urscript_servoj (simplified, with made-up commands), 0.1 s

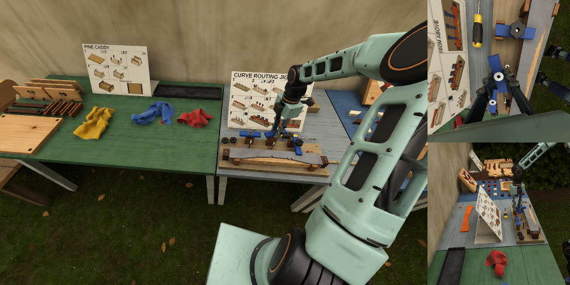R joints 21 44 32 92 -28 52 81, 569 14 940, 0 0 -100, -86 -52 0, 25. Torso joints 399. Base. Camera -8 155 1528, 58 16 -79, 27 -96 0
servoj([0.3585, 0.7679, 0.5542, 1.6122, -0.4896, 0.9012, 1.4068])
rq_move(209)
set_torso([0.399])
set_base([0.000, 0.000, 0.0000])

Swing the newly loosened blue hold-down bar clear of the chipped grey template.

servoj([0.2976, 0.7759, 0.4717, 1.5798, -0.4266, 0.8888, 1.6460])
rq_move(229)
